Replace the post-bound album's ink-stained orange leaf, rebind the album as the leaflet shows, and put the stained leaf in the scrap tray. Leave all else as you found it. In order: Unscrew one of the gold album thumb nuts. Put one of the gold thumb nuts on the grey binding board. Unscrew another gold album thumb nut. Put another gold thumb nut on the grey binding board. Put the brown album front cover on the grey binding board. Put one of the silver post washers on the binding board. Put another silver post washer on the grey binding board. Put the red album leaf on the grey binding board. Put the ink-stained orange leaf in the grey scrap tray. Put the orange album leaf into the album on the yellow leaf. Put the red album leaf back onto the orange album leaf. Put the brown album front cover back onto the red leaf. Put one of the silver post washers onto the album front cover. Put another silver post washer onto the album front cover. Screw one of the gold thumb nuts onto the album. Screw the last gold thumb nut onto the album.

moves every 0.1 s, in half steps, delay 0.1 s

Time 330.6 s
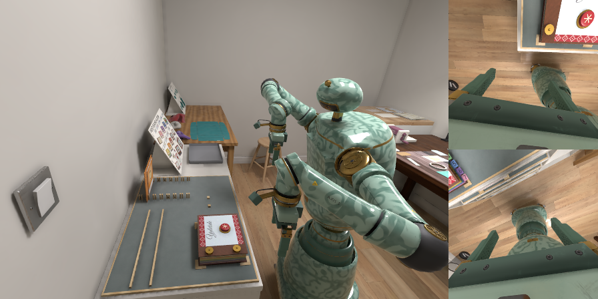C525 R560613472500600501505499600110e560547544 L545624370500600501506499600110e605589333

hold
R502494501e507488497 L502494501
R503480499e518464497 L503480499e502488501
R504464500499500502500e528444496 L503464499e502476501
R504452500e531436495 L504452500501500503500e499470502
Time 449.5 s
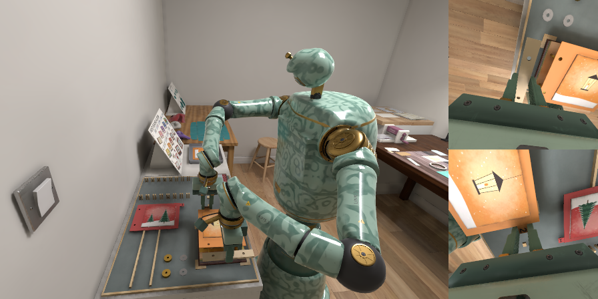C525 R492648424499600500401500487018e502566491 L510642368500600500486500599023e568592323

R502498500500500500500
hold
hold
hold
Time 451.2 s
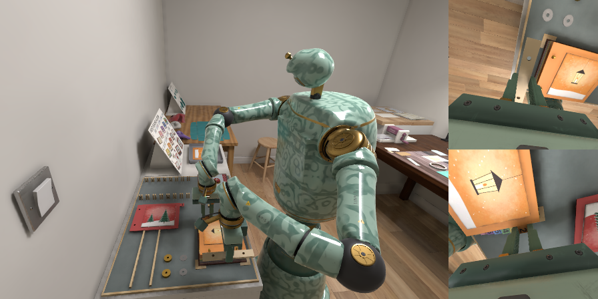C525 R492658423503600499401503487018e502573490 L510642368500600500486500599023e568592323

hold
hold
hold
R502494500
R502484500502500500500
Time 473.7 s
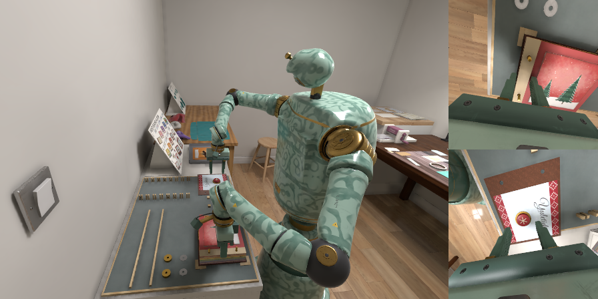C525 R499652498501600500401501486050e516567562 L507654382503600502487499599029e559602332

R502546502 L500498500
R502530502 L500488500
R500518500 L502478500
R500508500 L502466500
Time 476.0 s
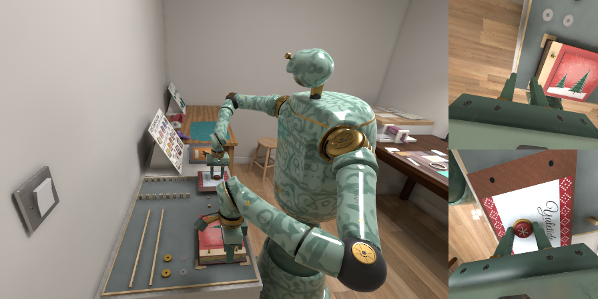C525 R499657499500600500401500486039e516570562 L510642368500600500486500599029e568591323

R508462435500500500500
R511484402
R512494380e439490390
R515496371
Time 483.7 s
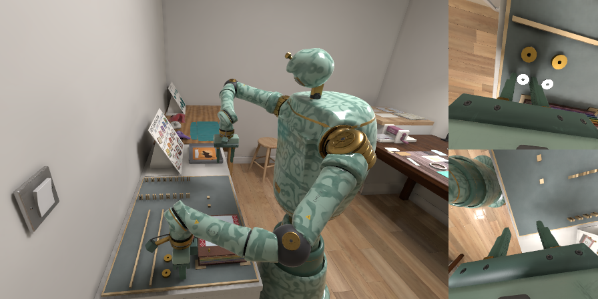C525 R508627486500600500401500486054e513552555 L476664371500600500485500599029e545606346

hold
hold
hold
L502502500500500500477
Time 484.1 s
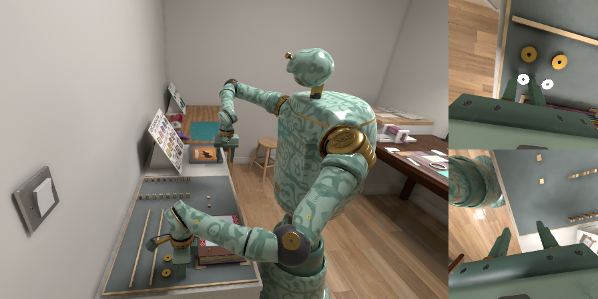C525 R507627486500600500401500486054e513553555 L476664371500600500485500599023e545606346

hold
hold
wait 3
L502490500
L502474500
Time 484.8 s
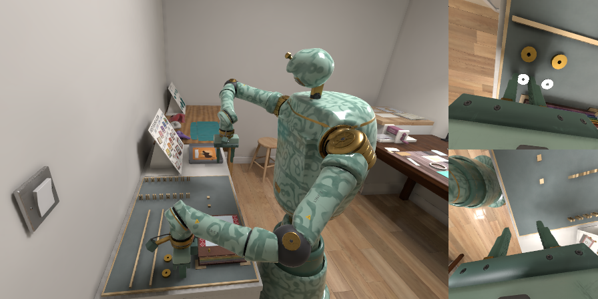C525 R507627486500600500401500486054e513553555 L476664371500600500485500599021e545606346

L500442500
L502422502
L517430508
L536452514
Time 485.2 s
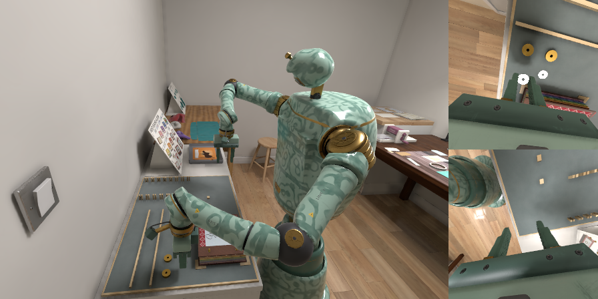C525 R507627486500600500401500486054e513552555 L477652371499600499485501599021e544601343

L563474523
L588490530e546502462
L601498534
L601500536
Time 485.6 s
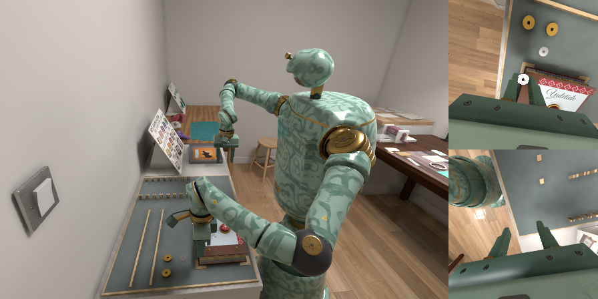C525 R508627486500600500401500486054e513553556 L492647376499600499485501599021e551599336

L595500533
L584502528
L557504519
L527506511
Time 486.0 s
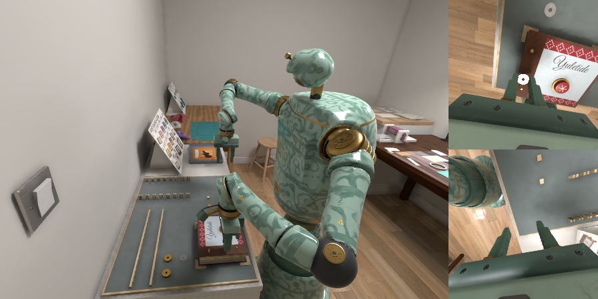C525 R508627486500600500401500486054e513553556 L511647382499600499485501599021e560598329

R500500500 L511504505
hold
hold
hold
hold
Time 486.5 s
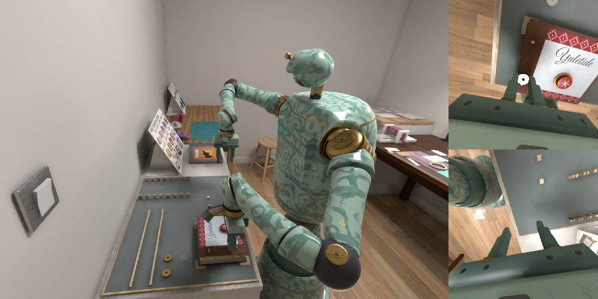C525 R507627486500600500401500486054e513553555 L513648383500600500485500599021e561598329

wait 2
L502500502
L504500502
L508500501
L510500501
L510502501
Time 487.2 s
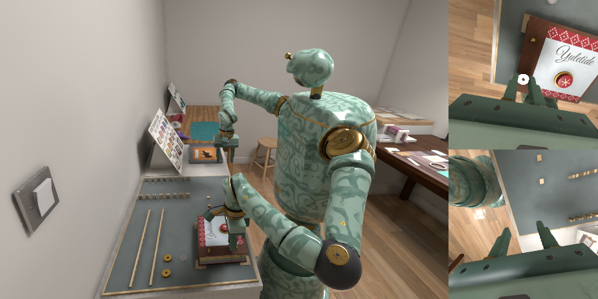C525 R507627486500600500401500486054e513553555 L514648383500600500485500599021e562598328

L510502503
L512502503
L512502503
L510502501
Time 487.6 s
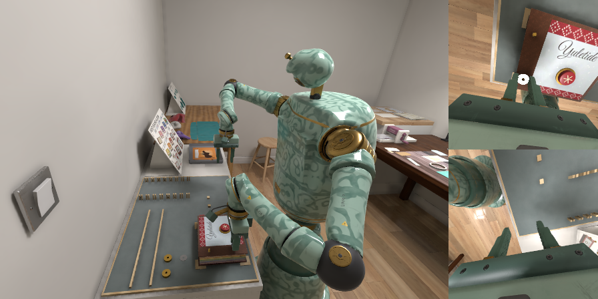C525 R507627486500600500401500486054e513553555 L517649384500600500485500599021e563598328

L508502501
L506504501
L502508500
L500510500
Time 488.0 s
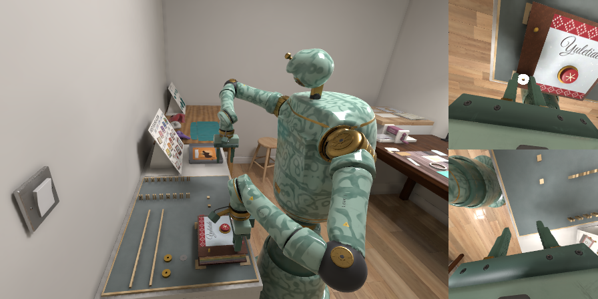C525 R507627486500600500401500486054e513553555 L518650384500600500485500599021e564598328

L500510500
L502510500e507512505
L502510500
L500508500
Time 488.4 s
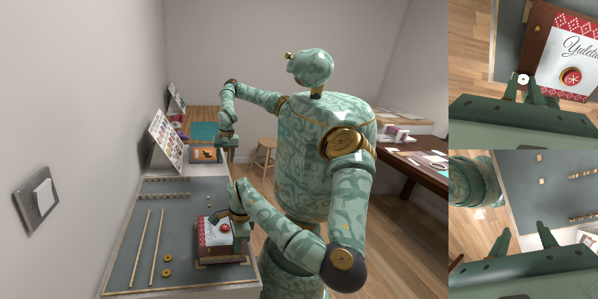C525 R507627486500600500401500486054e513553555 L518652384500600500485500599021e565600328

L500508500
hold
hold
L502500500500502500515
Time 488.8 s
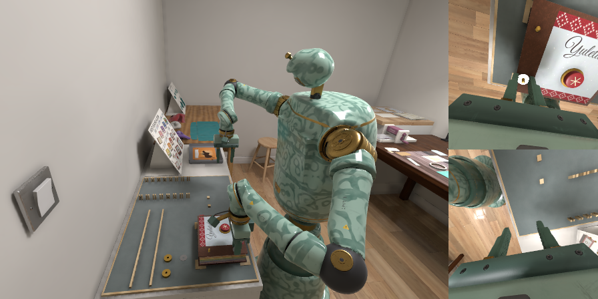C525 R508627486500600500401500486054e513553555 L518653384500600500485500599021e565601329

hold
L500502502500500500500
L500502502
L500498502
L500486502
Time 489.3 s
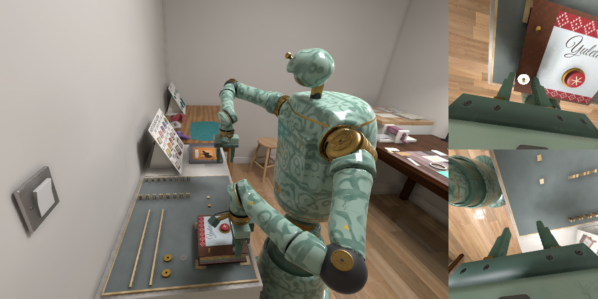C525 R508627486500600500401500486054e513553555 L518653384500600500486500599036e565601329

L500474500
L494468499
L482470500
L452482500
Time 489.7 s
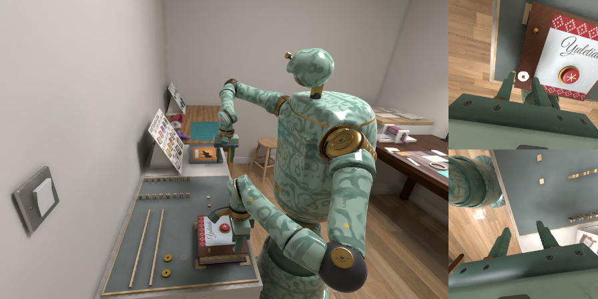C525 R508627486500600500401500486054e513553555 L517649384500600500486500599036e564598328

L421494499
L403500499
L395502498e441516547
L391502499
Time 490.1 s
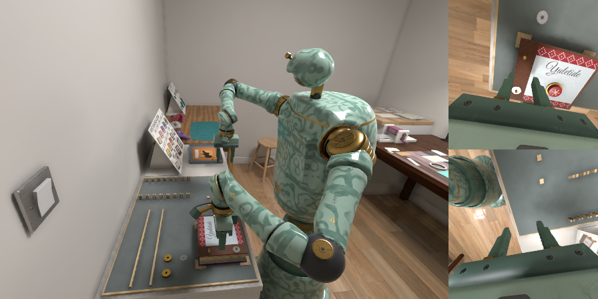C525 R507627486500600500401500486054e513553555 L502647384501600500486500599036e554599333

L393502499500500502500
L409510499
L431520498
L460526499
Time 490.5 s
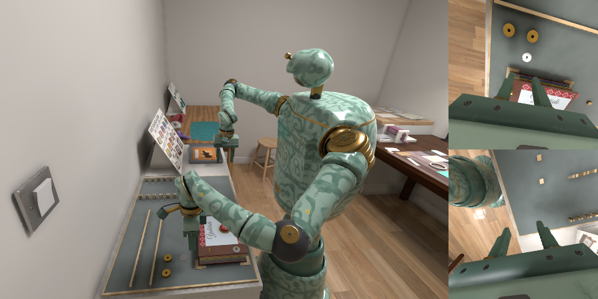C525 R507627486500600500401500486054e513553555 L480648384501600500486500599036e541600345

L486528500
L498520500
hold
hold
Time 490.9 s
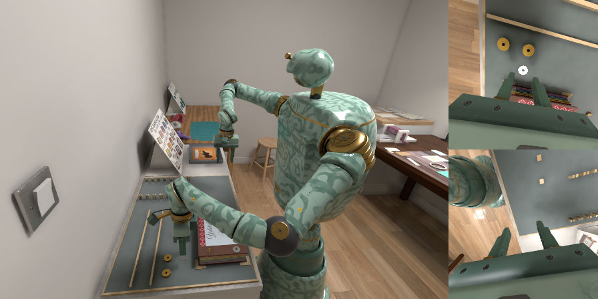C525 R507627486500600500401500486054e513553555 L474653384500600500486500599036e539603350

hold
hold
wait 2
L500514498500500500493
L500532498
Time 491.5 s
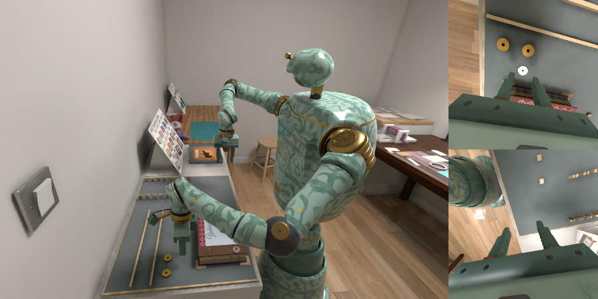C525 R507627486500600500401500486054e513553555 L474654384500600500486500599036e539603350

L500542500
L500542500
L502532500
L502518500
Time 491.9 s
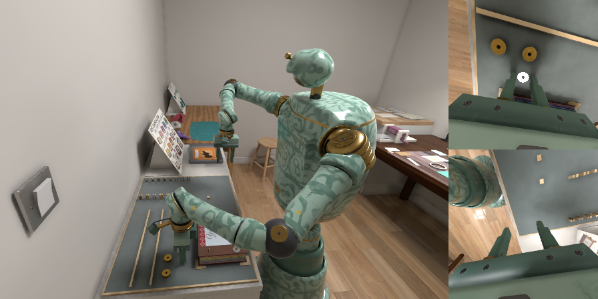C525 R507627486500600500401500486054e513553555 L474663384500600500486500599029e540606352

L502508500
hold
L500502500500500500494
hold
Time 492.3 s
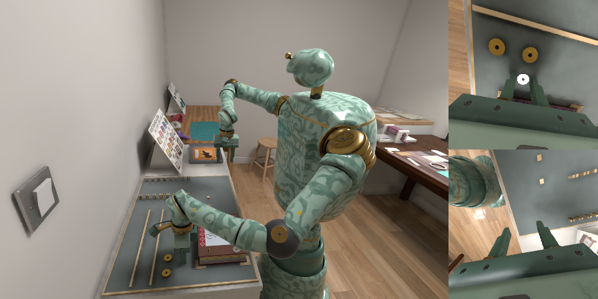C525 R508627486500600500401500486054e513553555 L474664384500600500486500599028e540607352

hold
hold
L502502498500500500490
L502502498500500500490
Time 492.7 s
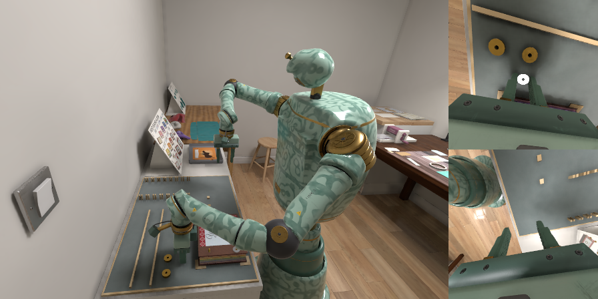C525 R508627486500600500401500486054e513553555 L474664384500600500486500599023e540607352

L502502498500500500490
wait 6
L502490498
L502474498
L500442500
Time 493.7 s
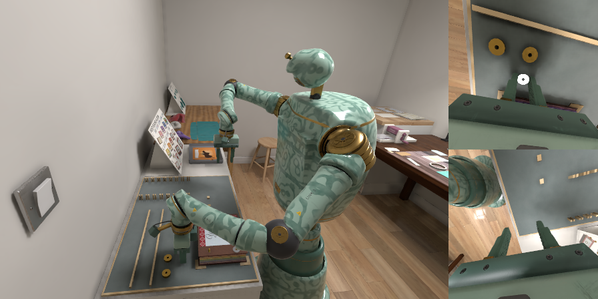C525 R507627486500600500401500486054e513553555 L474664383500600500486500599023e540607352

L504422502
L522430497e503474475
L541452493e520484465
L565476488e537490453
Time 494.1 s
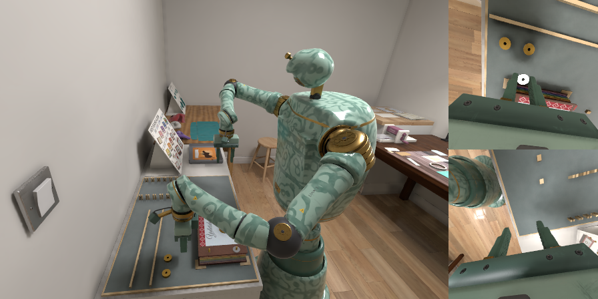C525 R507627486500600500401500486054e513553555 L476650383499600500486500599023e540602347

L577492487e548496450
L559502489
L532506494
L512504499
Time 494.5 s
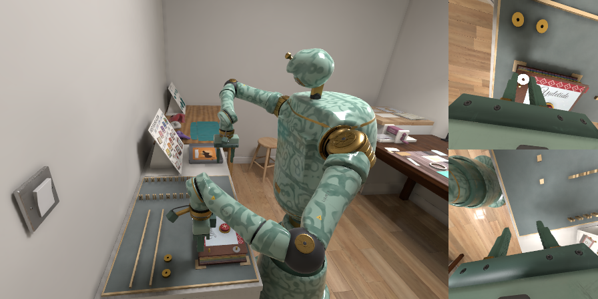C525 R508627486500600500401500486054e513553555 L490647380499600500486499599023e549601338

hold
hold
hold
hold
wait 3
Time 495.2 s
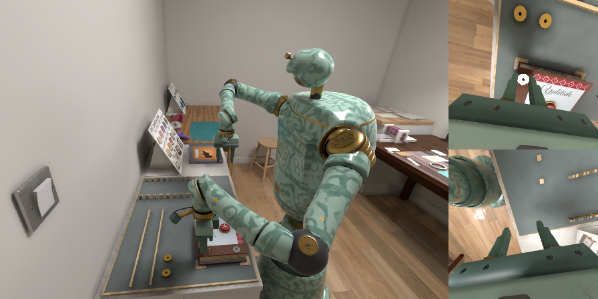C525 R507627486500600500401500486054e513553555 L491648380500600501486499599023e550601337

L504500502
L508500501
L510502501
L512502503
L512500503
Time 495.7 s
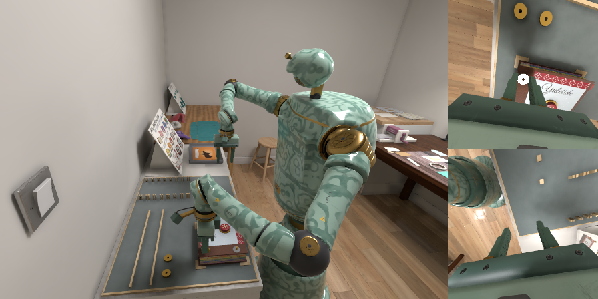C525 R507627486500600500401500486054e513553555 L492648381500600501486499599023e551601337

L510500503
L510502503
L510502501
L508502501
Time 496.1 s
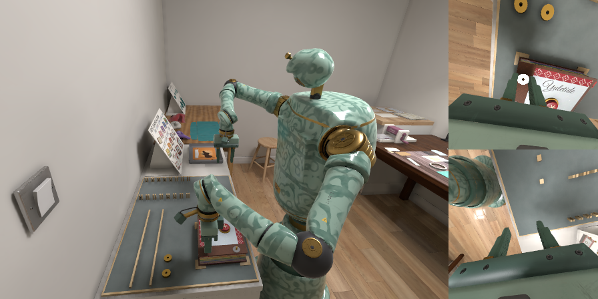C525 R507627486500600500401500486054e513553555 L495649381500600501486499599023e552601336

L504504502
L502508500
L502510500
L502510500
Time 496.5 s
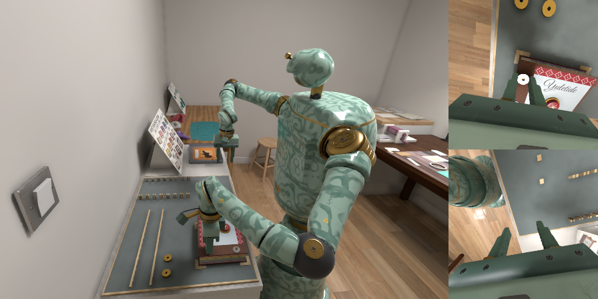C525 R507627486500600500401500486054e513553555 L496650381500600501486499599023e553601336

L500510500
L500510500
L500508502
L502506502
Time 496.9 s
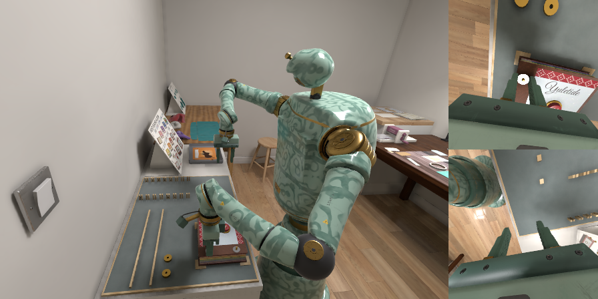C525 R507627486500600500401500486054e513553555 L496652381500600501486499599023e553603336

L502504500
hold
hold
L500500500498500500515
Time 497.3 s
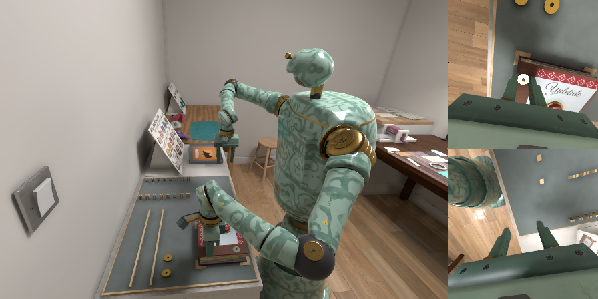C525 R508627486500600500401500486054e513553555 L496653381500600501486499599023e554603336

L500500500498500500513
hold
hold
L500494500
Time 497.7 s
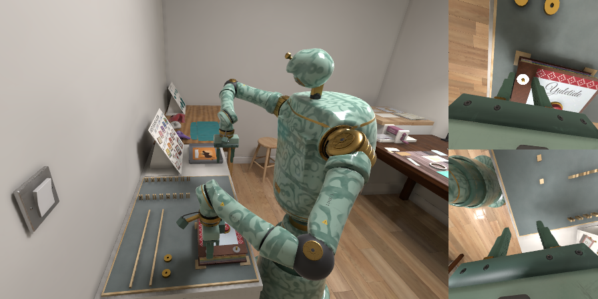C525 R508627486500600500401500486054e513553555 L496653381500600500486500599036e553603337

L500478500
L496468500500496500500
L488468501500488500500
L466478500500470500505
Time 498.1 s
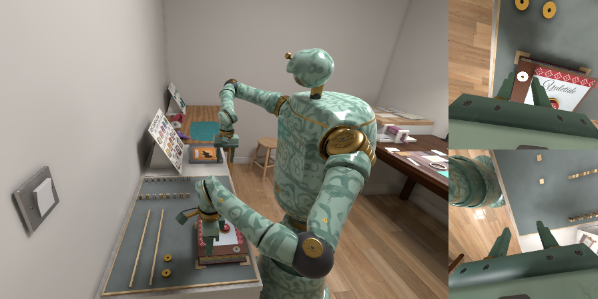C525 R508627486500600500401500486054e513553555 L495649381500600500484500599036e552601336

L432492500500444500500
L405500501500422500497e440498551
L394502503500410500500e433496566
L398506502500414502500
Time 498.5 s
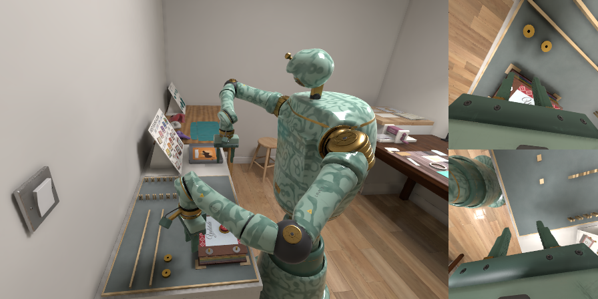C525 R507627486500600500401500486054e513553555 L479647382501600500441501581038e543599342

L411508500498426504500
L440516501498448504500
L470526502500474502500
L490524499
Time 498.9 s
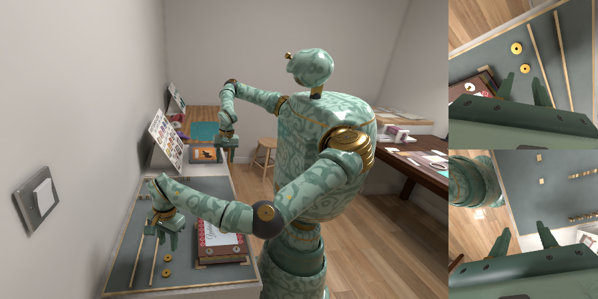C525 R507627486500600500401500486054e513553555 L462650382501600500410501544038e531596356

L500512498498498502500
hold
hold
hold
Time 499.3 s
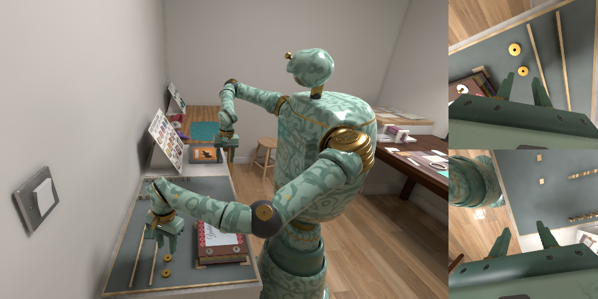C525 R507627486500600500401500486054e513553555 L462653382500600500410501543038e530597358

hold
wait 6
L502512500
L502526500
L502540500
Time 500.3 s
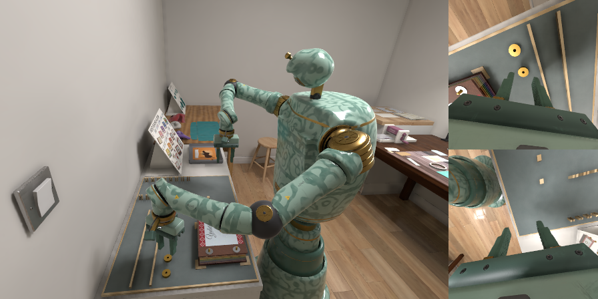C525 R507627486500600500401500486054e513553555 L462655382501600500410501543038e530598358

L500544500
L502536500
L502520500500500502500
L500508500
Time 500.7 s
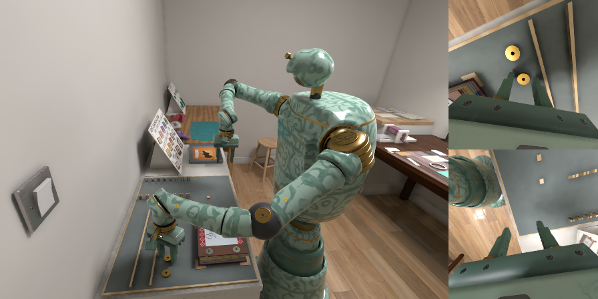C525 R507627486500600500401500486054e513553555 L462663382501600500410501543038e531601361

hold
hold
L500498500500500500462
L502500500
hold
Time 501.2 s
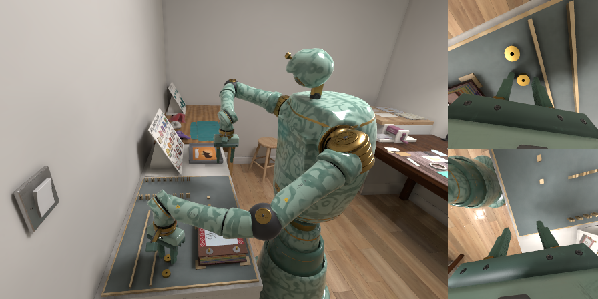C525 R507627486500600500401500486054e513553555 L462664382500600500410500543029e531602361

hold
hold
hold
L500486500
L500470500
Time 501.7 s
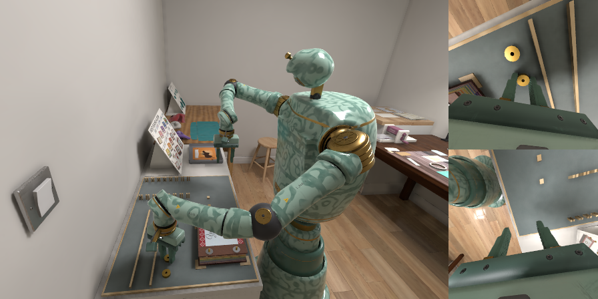C525 R507627486500600500401500486054e513553555 L462664382500600500410500543024e531602361

L502440500
L506420499
L522430499
L546454499
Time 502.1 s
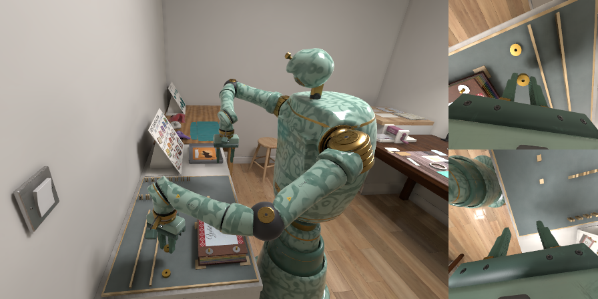C525 R507627486500600500401500486054e513553555 L463650382499600500410500543024e531598357

L574478497500496498500
L598494496
L612500497502496498500
L614500497502496498500
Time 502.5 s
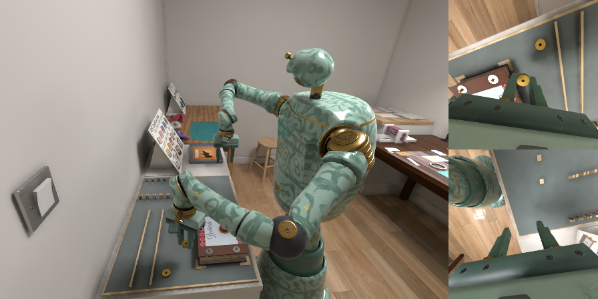C525 R507627486500600500401500486054e513553556 L480646381499600499409499541024e540597344

L614500497500496498500
L612500497500496496500
L604500498502496496500
L593500499502496498500e558490465
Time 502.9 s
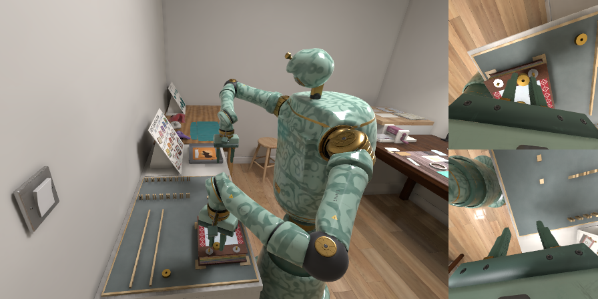C525 R508627486500600500401500486054e513553556 L504646380499600499407499538024e556595331

L564502498e540496479
L532506498500498498500
L512504501
hold
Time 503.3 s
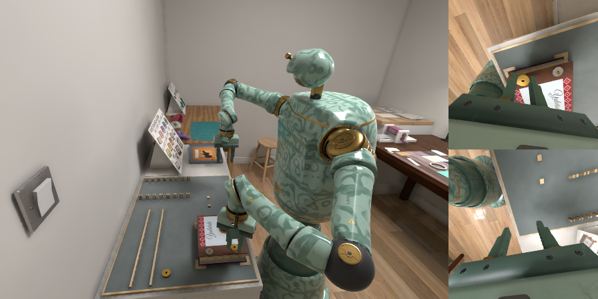C525 R508627486500600500401500486054e513553556 L516647380500600500407500536024e565594325

hold
hold
L500500500
hold
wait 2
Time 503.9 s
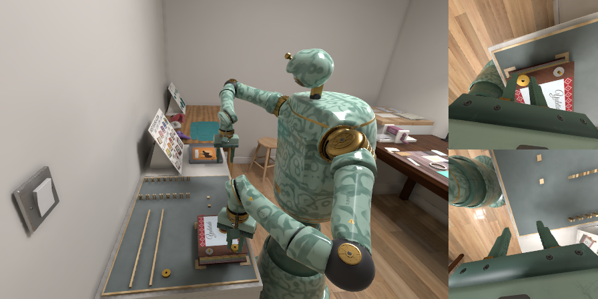C525 R508627486500600500401500486054e513553555 L516647380500600500407500536024e565594325

hold
L502500504
L503500508
L503502510
L505502509
L505502511
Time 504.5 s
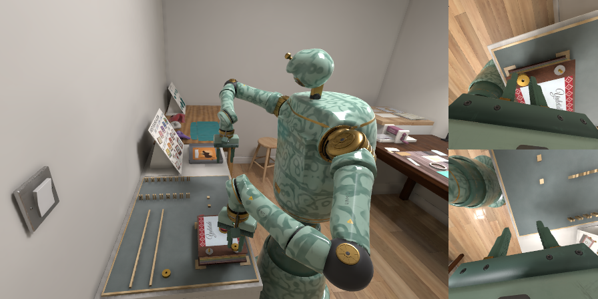C525 R507627486500600500401500486054e513553555 L516648381500600500407500536024e564594326

L505500511
L505500511
L503502510
L503504506
